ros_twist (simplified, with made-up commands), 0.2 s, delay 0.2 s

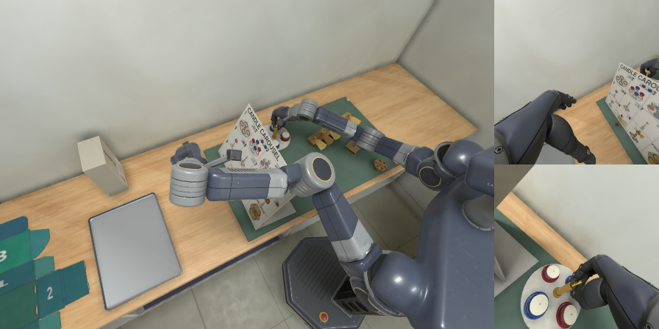R 663 -193 91, 1 0 -100, 97 -24 1, 0, tips 12 39 123, 23 58 125, 6 47 121, -10 42 56, -22 42 51. L 601 289 388, 2 -23 -97, -93 35 -10, 96, tips 15 12 123, 21 -106 124, 4 -106 125, -13 -107 122, -28 -104 102. Base. Camera 297 474 981, 32 -40 -86, -74 -67 4

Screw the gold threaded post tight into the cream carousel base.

right_twist: {linear: {x: 0.000, y: 0.000, z: 0.000}, angular: {x: 0.00, y: 0.00, z: 0.00}}
right_gripper: {position: 0.000}
right_thumb: {thumb_x: -0.019, thumb_y: -0.004, thumb_z: 0.000}
right_index: {index_x: 0.000, index_y: 0.008, index_z: 0.006}
right_middle: {middle_x: 0.000, middle_y: 0.000, middle_z: 0.000}
right_ring: {ring_x: 0.000, ring_y: 0.000, ring_z: 0.000}
right_little: {little_x: 0.000, little_y: 0.000, little_z: 0.000}
left_twist: {linear: {x: 0.000, y: 0.000, z: 0.000}, angular: {x: 0.00, y: 0.00, z: 0.00}}
left_gripper: {position: 0.096}
left_thumb: {thumb_x: 0.000, thumb_y: 0.000, thumb_z: 0.000}
left_index: {index_x: 0.000, index_y: 0.000, index_z: 0.000}
left_middle: {middle_x: 0.000, middle_y: 0.000, middle_z: 0.000}
left_ring: {ring_x: 0.000, ring_y: 0.000, ring_z: 0.000}
left_little: {little_x: 0.000, little_y: 0.000, little_z: 0.000}
cmd_vel: {linear: {x: 0.000, y: 0.000}, angular: {z: 0.00}}
